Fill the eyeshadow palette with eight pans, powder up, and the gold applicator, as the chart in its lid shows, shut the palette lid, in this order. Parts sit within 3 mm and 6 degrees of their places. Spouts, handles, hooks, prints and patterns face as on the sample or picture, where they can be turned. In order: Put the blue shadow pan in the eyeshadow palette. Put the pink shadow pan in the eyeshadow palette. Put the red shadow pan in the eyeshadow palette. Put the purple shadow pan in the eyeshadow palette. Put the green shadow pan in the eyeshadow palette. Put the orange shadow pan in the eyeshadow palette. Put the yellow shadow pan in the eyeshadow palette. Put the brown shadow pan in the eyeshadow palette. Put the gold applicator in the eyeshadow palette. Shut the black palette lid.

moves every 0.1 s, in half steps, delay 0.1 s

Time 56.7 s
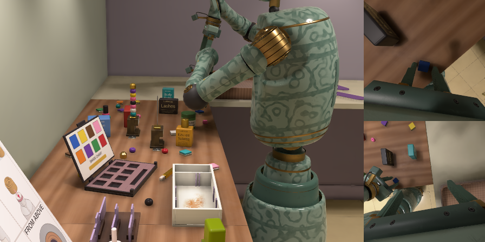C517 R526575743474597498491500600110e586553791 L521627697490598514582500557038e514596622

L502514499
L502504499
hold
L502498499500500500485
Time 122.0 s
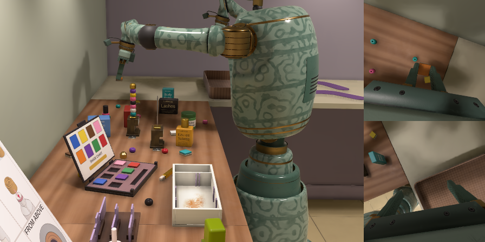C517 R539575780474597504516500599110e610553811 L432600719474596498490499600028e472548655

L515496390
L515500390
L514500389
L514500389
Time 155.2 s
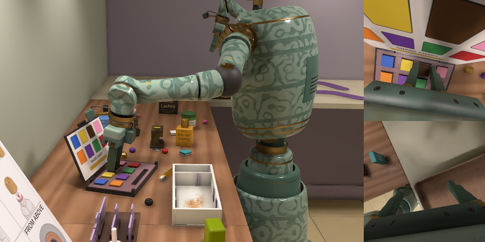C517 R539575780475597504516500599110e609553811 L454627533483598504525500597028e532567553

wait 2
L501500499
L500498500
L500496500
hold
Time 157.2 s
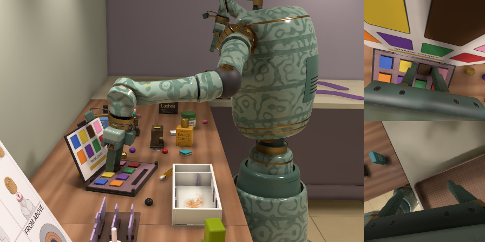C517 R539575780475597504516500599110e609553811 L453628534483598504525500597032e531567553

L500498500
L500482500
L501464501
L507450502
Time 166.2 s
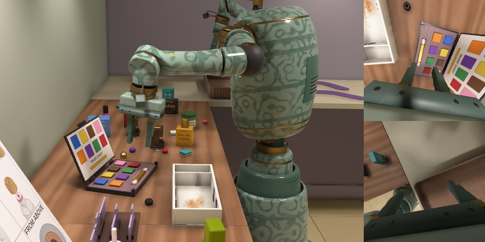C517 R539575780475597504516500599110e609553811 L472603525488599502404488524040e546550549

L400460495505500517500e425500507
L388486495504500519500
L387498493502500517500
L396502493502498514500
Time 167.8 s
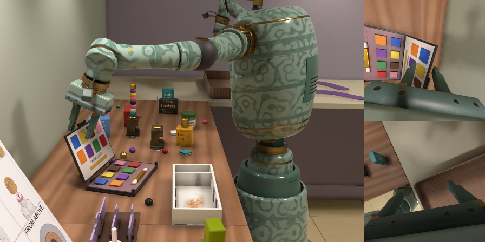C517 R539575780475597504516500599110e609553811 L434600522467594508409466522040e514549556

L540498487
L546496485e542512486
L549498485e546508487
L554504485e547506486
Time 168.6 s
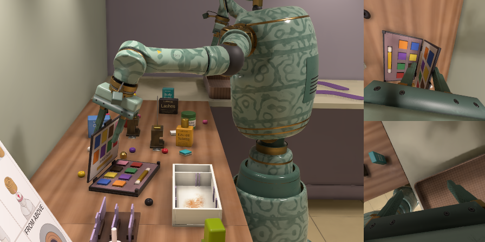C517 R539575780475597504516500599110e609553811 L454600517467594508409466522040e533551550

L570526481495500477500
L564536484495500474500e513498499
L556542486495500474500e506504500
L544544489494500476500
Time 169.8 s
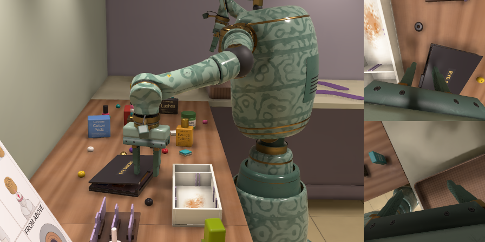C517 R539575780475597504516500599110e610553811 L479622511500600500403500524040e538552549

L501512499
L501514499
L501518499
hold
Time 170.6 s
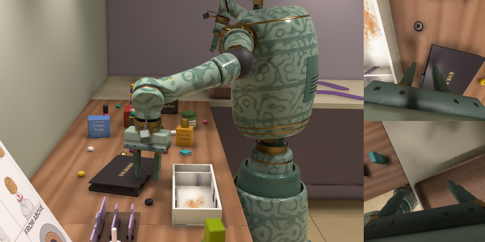C517 R539575780474597504516500599110e610553811 L479625511499600500403499524040e538553549

L501520499
L501518499
L501518499
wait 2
L501500499e497504500
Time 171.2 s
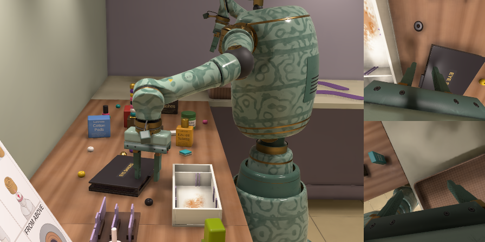C517 R539575780474597504516500599110e610553811 L479625511498600500403498524040e538554549

L501478499
L504448499
L510422499499500499540
L516414493
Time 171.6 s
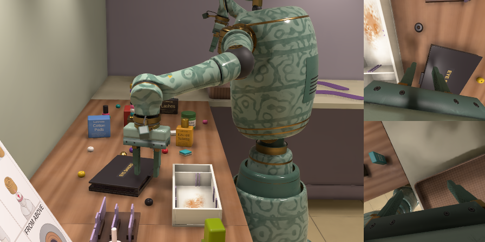C517 R539575780475597504516500599110e609553811 L480620510500600500403500524040e540552549

L520416489e517472498
L525422485
L527430485
L523448487
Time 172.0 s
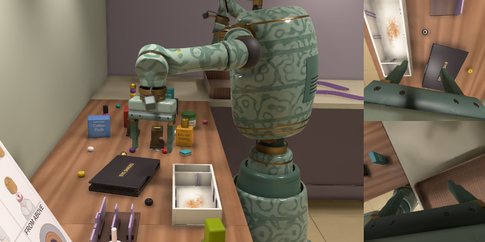C517 R539575780475597504516500599110e609553811 L484602508500600500403500524080e544545549

L516466491
L507482496
hold
hold
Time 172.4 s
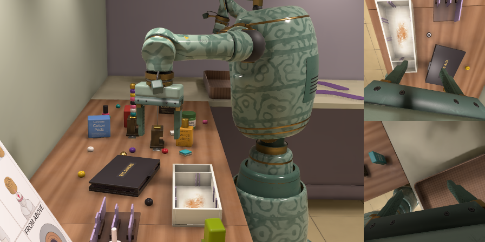C517 R539575780475597504516500599110e609553811 L487594507500600500403500524080e546541549

hold
hold
hold
hold
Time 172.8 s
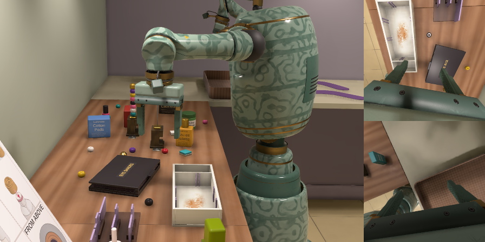C517 R539575780475597504516500599110e609553811 L487594506500600500403500524080e545541549

hold
hold
hold
hold
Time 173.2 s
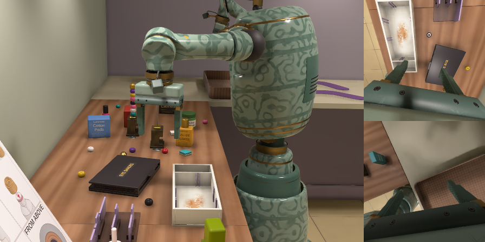C517 R539575780475597504516500599110e609553811 L487594506500600500403500524080e545541549

done
